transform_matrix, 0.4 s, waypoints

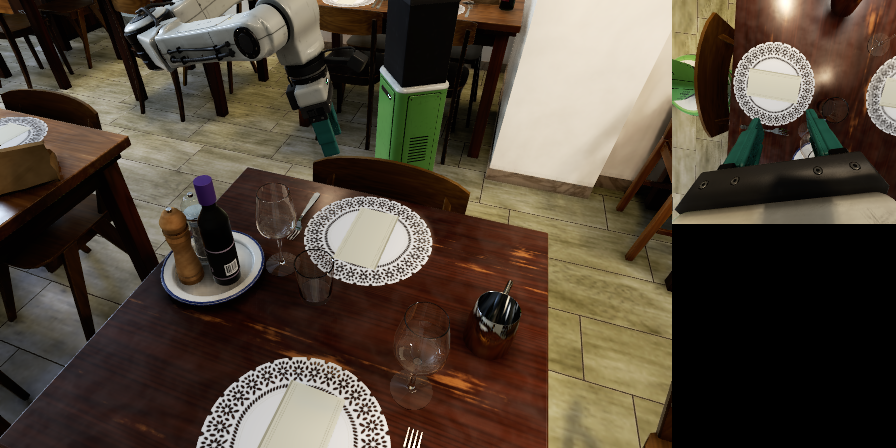R 291 510 283, -27 9 -96, 28 96 1, 60. Camera 449 1183 694, -18 -72 -67, -97 24 -1
matrix: -0.921 0.283 -0.269 0.291 0.270 0.959 0.087 0.510 0.283 0.008 -0.959 0.283; gripper: 0.060

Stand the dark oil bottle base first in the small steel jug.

matrix: -0.679 0.567 -0.466 0.398 0.466 0.824 0.323 0.514 0.567 0.002 -0.824 0.296
